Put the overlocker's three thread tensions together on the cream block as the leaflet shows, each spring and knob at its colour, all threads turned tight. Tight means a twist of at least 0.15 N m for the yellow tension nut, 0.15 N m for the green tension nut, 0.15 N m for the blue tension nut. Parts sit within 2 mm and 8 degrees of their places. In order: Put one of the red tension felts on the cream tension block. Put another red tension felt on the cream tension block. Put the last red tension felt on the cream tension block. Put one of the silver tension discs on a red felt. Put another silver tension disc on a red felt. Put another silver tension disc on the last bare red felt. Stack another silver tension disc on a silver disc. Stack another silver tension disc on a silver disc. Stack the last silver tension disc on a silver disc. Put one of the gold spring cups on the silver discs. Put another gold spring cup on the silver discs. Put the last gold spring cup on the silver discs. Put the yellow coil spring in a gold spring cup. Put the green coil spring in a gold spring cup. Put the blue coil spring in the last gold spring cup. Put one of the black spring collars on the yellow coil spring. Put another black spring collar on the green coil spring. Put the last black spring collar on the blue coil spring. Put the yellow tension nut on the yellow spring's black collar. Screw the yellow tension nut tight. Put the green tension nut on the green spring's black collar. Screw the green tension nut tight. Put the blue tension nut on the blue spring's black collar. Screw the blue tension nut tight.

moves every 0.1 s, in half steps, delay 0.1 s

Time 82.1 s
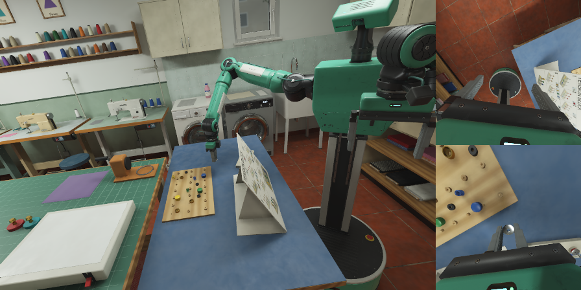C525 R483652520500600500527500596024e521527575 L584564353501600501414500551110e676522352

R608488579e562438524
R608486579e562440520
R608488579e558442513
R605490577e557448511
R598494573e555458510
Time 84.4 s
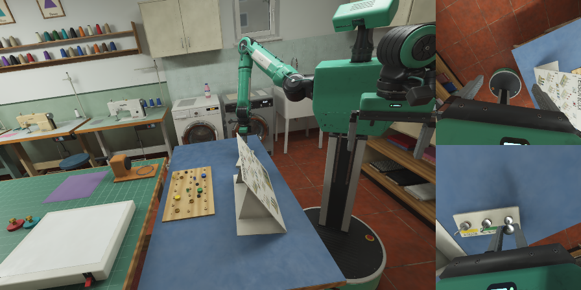C525 R527651555501600501527499596024e545509584 L584564353501600501414500551110e676522352

R504510500
R503516501
R501518502
R501522502
R502532499
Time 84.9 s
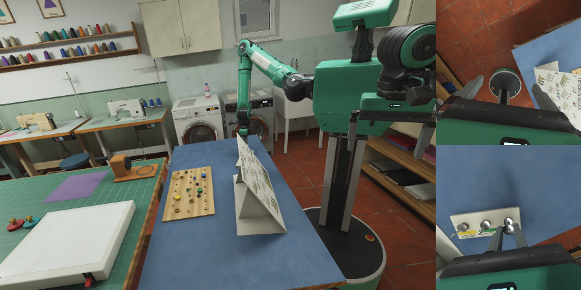C525 R527655555501600500527499596024e544514586 L584564353501600501414500551110e676522352

R503542501
R501534502
R501518502
R503506501
hold
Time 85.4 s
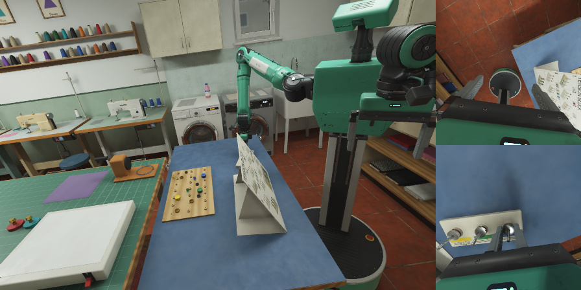C525 R527662555501600500527499596024e541522588 L584564353501600501414500551110e676522352

hold
hold
R503500501500500500510
R503500501500500500509
hold
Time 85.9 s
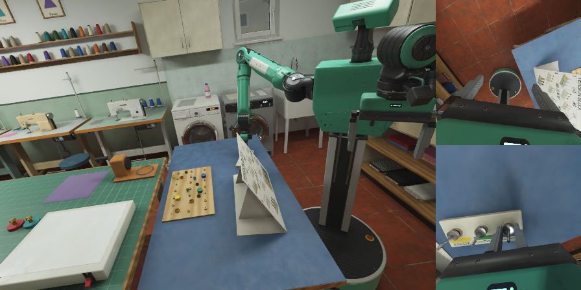C525 R527663555501600501527499596034e541522588 L584565353501600501414500551110e676522352

hold
R503494501
R503480501
R503462501e513464491
R502446499e519446484
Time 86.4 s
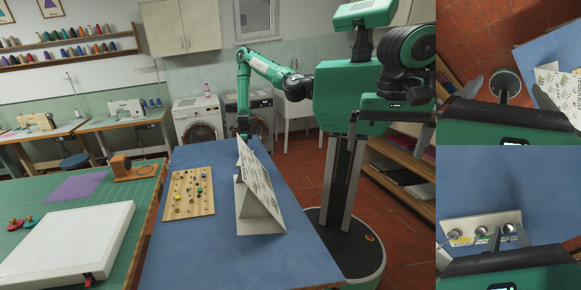C525 R527660555501600501527499596033e543518587 L584564353501600501414500551110e676522352

R497438499
R473448487500498500500
R442462469
R406484454500498500500e451506471
R384500445500496500500e445536485
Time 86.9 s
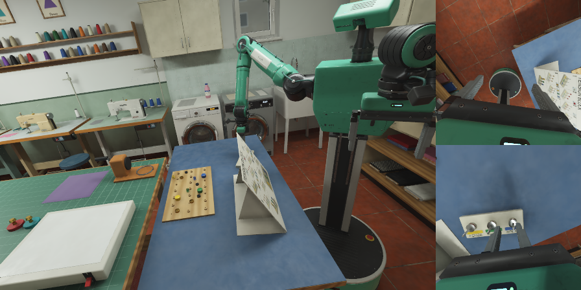C525 R519648550501600501527499596033e539508579 L584564353500600501414500551110e676522352

R377510440e439554491
R376510438498498501500e438562489
R376512438499496503500e437568487
R378512437e437574483
R377512440501498502500e435580475
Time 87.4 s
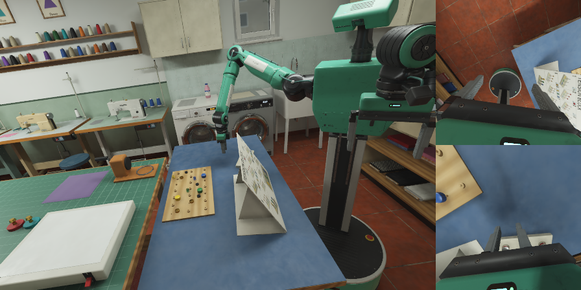C525 R486651534501600500523499597033e523524576 L584564353501600501414500551110e676522352

R377512440501498502500
R374512439499496503500
R375512441499496503500
R377512440
R378512441501498502500
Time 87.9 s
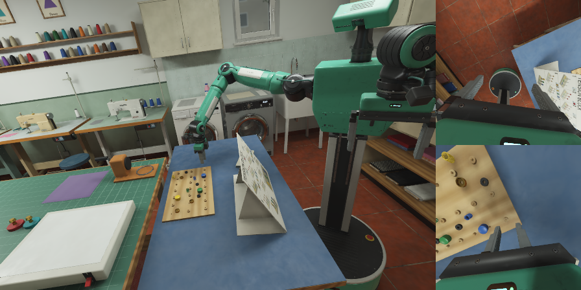C525 R453656517501600500521500598033e507546566 L584564353501600501414500551110e676522352

R387514446501496502500
R399516453
R426520466
R452524477
R478516491502498504500
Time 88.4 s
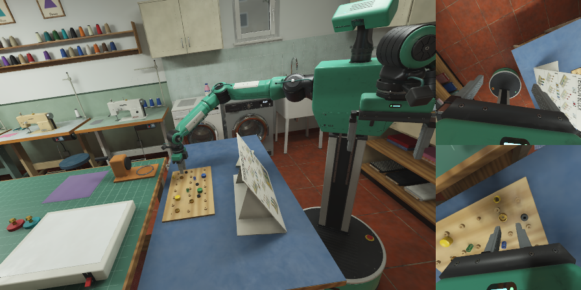C525 R428661504502600500519500598033e498566550 L583565353501600501414500551110e676522352

hold
hold
hold
R503512501
R503528501
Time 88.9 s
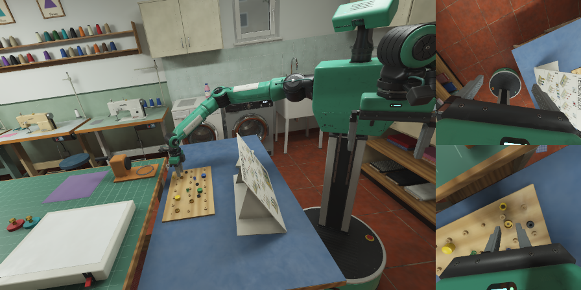C525 R426663504500600501518499598033e498568549 L584564353501600501414500551110e676522352

R503532501
R502522504
R503510501
hold
hold
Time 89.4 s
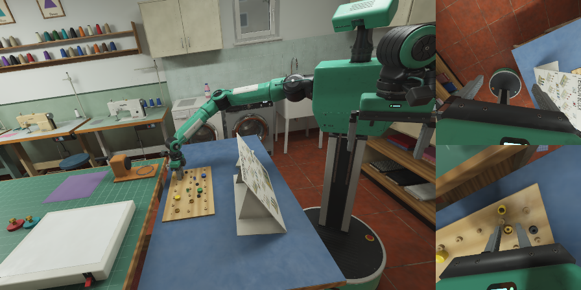C525 R426669504500600501518499598033e497570547 L584564353501600501414500551110e676522352

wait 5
R504496500
hold
R503496501
hold
R502496499500500500467
hold
hold
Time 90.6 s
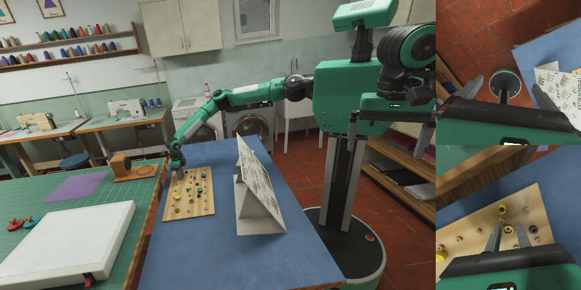C525 R426669504501600501518499598021e497570547 L584564353501600501414500551110e676522352

hold
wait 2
R504472503
R508448503
R533438508
R564448514
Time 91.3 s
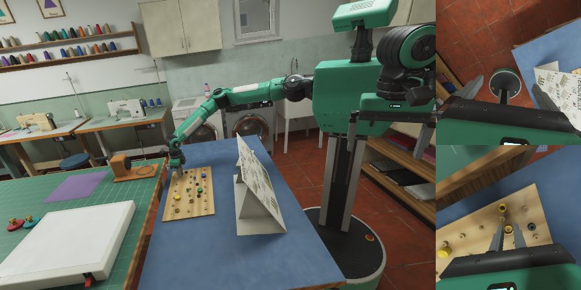C525 R427662504500600501518499598021e498565552 L583565353501600501414500551110e676522352

R597462522
R621474525
R634480528e544424559
R636482529e543430550
R635484527
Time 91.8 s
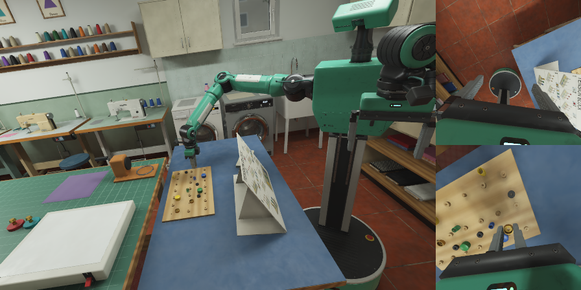C525 R454654510499600501518499598021e509544567 L584564353501600501414500551110e676522352

R636484529
R635484527
R636482529
R635484530
R631484527e543450518
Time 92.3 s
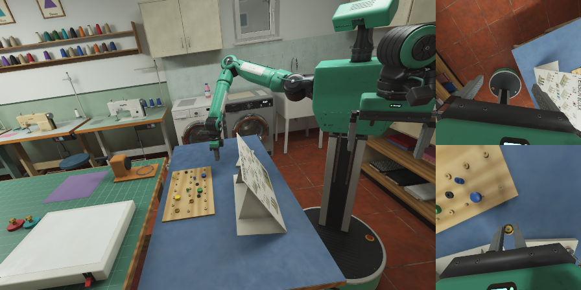C525 R488650517500600501518499598021e521525575 L584564353501600501414500551110e676522352

R623486525
R610490522
R583504518
R556514512
R530512505
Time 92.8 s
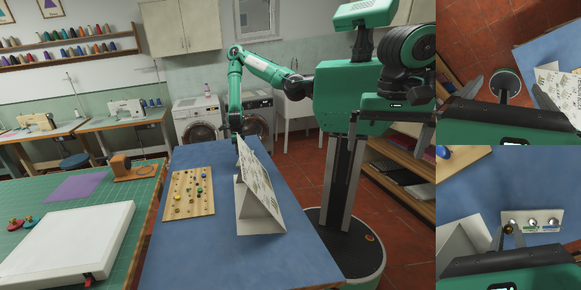C525 R515649523500600501518499598021e527518577 L584564353501600501414500551110e676522352

hold
hold
hold
hold
hold
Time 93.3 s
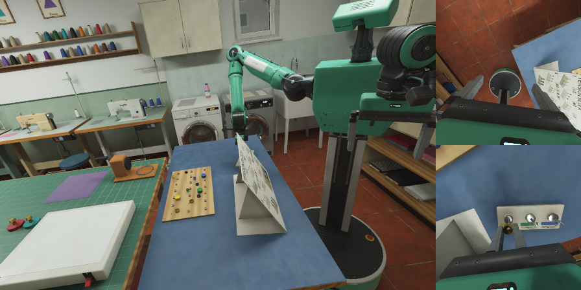C525 R517650523501600501518499598021e527519577 L584564353501600501414500551110e676522352

R501500502
hold
R504500503
hold
R503498501
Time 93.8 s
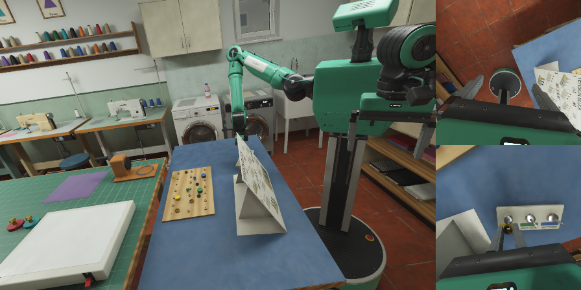C525 R517650524501600501518499598021e527519577 L584564353501600501414500551110e676522352

hold
R503500501
R503502501
R503508501
R503512501
R503516501
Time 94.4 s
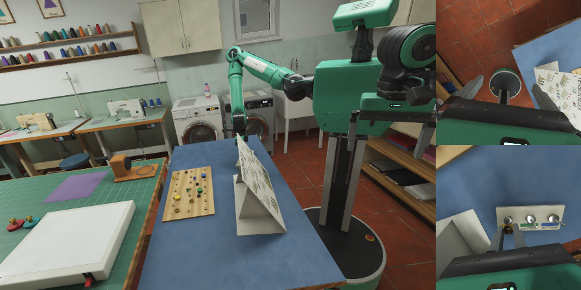C525 R517652524501600501518499598021e526520577 L584564353501600501414500551110e676522352

R503520501
R503526501
R503534501
R503534501
R503524501
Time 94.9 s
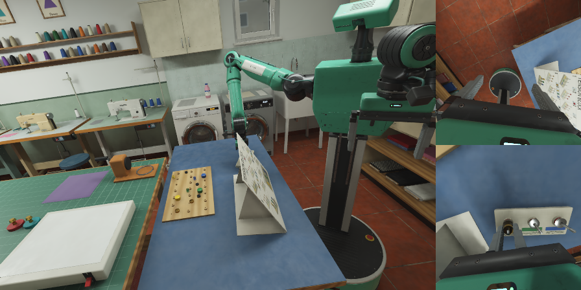C525 R517660524501600501518499598021e521527575 L584565353501600501414500551110e676522352

R503510501
R503502501
hold
hold
hold
R503498501500500500510
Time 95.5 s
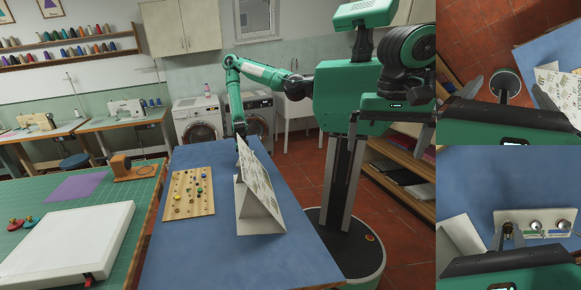C525 R517661524501600501518499598021e520528575 L584564353501600501414500551110e676522352

hold
hold
hold
R503490501
R503476501
R503460501e524474512
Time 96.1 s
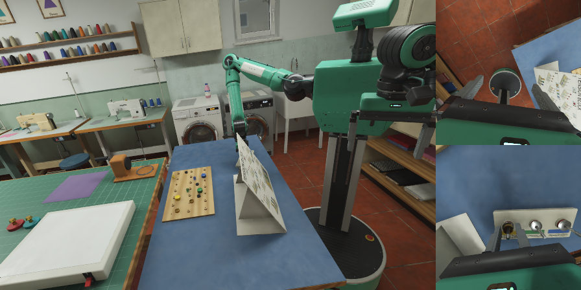C525 R517660524501600501518499598031e521526575 L584564353501600501414500551110e676522352

R503448501
R487448497500496500500
R455458492500490500500
R419476483500482500500
R392494470500476500500
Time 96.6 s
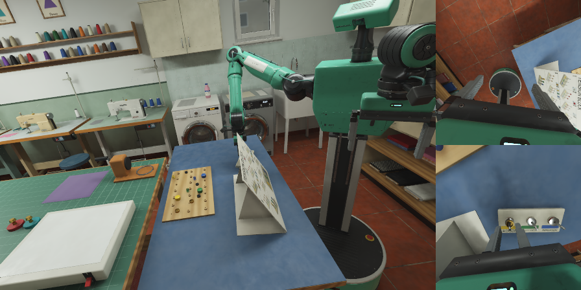C525 R511649522501600501514499599031e525519576 L584564353500600501414500551110e676522352

R382506455500472500500e453556484
R381510440500472500500
R392510425498472501500
R403512413499474503500
R412512404499474503500
